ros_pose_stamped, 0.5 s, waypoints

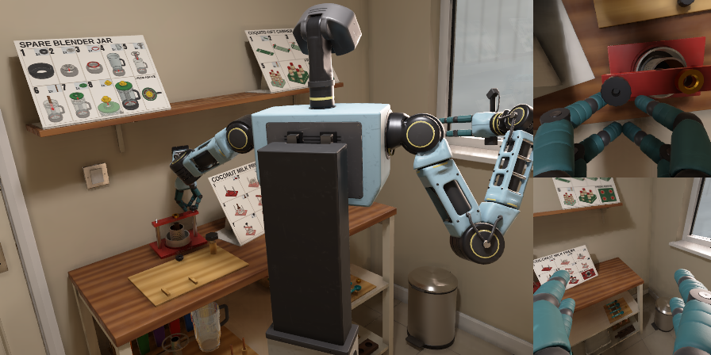R 342 -314 1341, 76 62 -20, 62 -78 -9, 112, tips 19 -66 131, 19 66 131, -19 66 131, -19 -66 131. L 341 687 1011, 1 0 -100, -82 58 -1, 27, tips 15 22 131, 19 -22 131, -19 -7 127, -19 8 127. Base. Camera -948 -330 1588, 85 43 -29, 43 -90 -8
right_pose: {position: {x: 0.3423, y: -0.3139, z: 1.3409}, orientation: {x: -0.741, y: -0.226, z: -0.586, w: 0.239}}
right_gripper: {position: 0.1117}
right_thumb: {thumb_x: 0.0186, thumb_y: -0.0659, thumb_z: 0.1312}
right_index: {index_x: 0.0186, index_y: 0.0657, index_z: 0.1312}
right_middle: {middle_x: -0.0186, middle_y: 0.0657, middle_z: 0.1312}
right_ring: {ring_x: -0.0186, ring_y: -0.0657, ring_z: 0.1312}
left_pose: {position: {x: 0.3409, y: 0.6865, z: 1.0108}, orientation: {x: -0.459, y: 0.888, z: -0.002, w: 0.004}}
left_gripper: {position: 0.0273}
left_thumb: {thumb_x: 0.0153, thumb_y: 0.0215, thumb_z: 0.1309}
left_index: {index_x: 0.0186, index_y: -0.0219, index_z: 0.1315}
left_middle: {middle_x: -0.0186, middle_y: -0.0072, middle_z: 0.1271}
left_ring: {ring_x: -0.0186, ring_y: 0.0076, ring_z: 0.1273}
base: {forward: 0.0000, left: 0.0000, turn_left: 0.000}

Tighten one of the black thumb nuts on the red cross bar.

right_pose: {position: {x: 0.3400, y: -0.3143, z: 1.3413}, orientation: {x: -0.740, y: -0.226, z: -0.586, w: 0.240}}
left_pose: {position: {x: 0.3372, y: 0.6854, z: 1.0128}, orientation: {x: -0.615, y: 0.788, z: -0.003, w: 0.002}}
left_gripper: {position: 0.0168}
left_thumb: {thumb_x: 0.0183, thumb_y: 0.0178, thumb_z: 0.1313}
left_index: {index_x: 0.0186, index_y: -0.0182, index_z: 0.1311}
left_middle: {middle_x: -0.0186, middle_y: -0.0177, middle_z: 0.1310}
left_ring: {ring_x: -0.0186, ring_y: 0.0173, ring_z: 0.1311}
base: {forward: -0.0002, left: 0.0000, turn_left: 0.001}
